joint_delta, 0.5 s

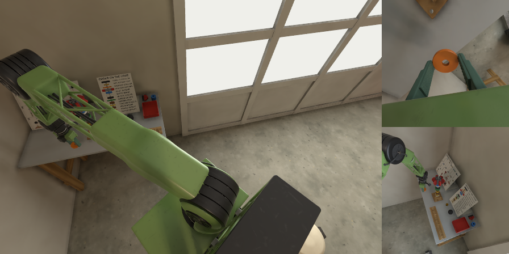R joints -16 71 82 0 27 -104, 943 258 83, 0 0 -100, -86 -51 0, 55. Torso joints 873. Base. Camera -7 143 1066, 43 -42 -80, -70 -71 0

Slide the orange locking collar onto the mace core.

R482434485501583516491 B500500500
